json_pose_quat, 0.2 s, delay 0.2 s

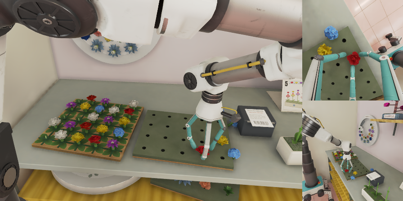R 371 -457 40, 0 0 -100, -44 90 0, 50, tips 0 -31 200, 27 15 200, -27 16 199. Base. Camera -250 -329 604, 85 7 -52, 9 -100 1
{"arm": {"position": [0.371, -0.457, 0.040], "rotation": [0.001, 0.226, -0.974, -0.002], "gripper": 0.050, "thumb": [0.000, -0.031, 0.200], "index": [0.027, 0.015, 0.200], "middle": [-0.027, 0.016, 0.199]}, "base": [0.000, 0.000, 0.000]}

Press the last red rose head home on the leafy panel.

{"arm": {"position": [0.371, -0.458, 0.035], "rotation": [-0.001, 0.226, -0.974, -0.001], "gripper": 0.039, "thumb": [0.000, -0.026, 0.200], "index": [0.022, 0.013, 0.200], "middle": [-0.023, 0.013, 0.199]}}
